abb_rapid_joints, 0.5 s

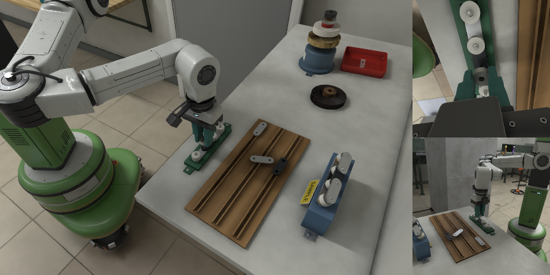R joints 95 81 -98 130 79 -90 -24, 662 -257 57, 0 0 -100, 87 -49 0, 22. Torso joints 400. Base. Camera 728 -751 593, -8 68 -73, 100 7 -5
MoveAbsJ [94.8,81.3,-97.7,130.1,78.6,-89.8,-24.4], vmax, fine, tool0;
g_MoveTo 22.3;
Set_torso [400.5];
Set_base [0.0,0.0,0.0];

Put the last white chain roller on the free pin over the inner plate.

MoveAbsJ [95.2,79.8,-100.9,129.2,75.3,-87.5,-25.1], vmax, fine, tool0;
g_MoveTo 0.0;
Set_torso [401.6];
